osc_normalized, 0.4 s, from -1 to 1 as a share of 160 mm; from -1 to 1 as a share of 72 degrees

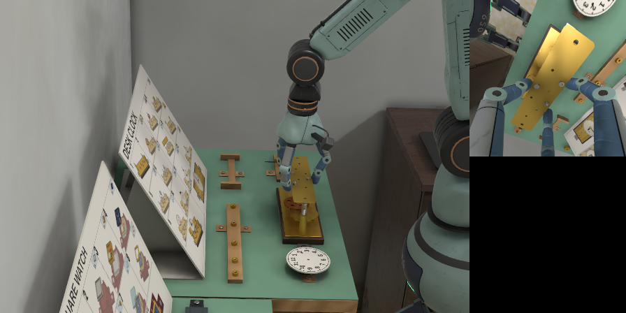R 291 -31 902, 0 0 -100, 100 1 0, 63, tips 0 -37 149, 35 21 147, -35 21 147. Base. Camera 469 1387 1687, -3 -89 -46, -100 1 4

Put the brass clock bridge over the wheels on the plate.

[0.002, -0.001, -0.122, 0.000, 0.000, 0.000, 0.33, 0.000, 0.000, 0.000, 0.000, 0.000, 0.000, 0.000, 0.000, 0.000, 0.000, 0.000, 0.000]
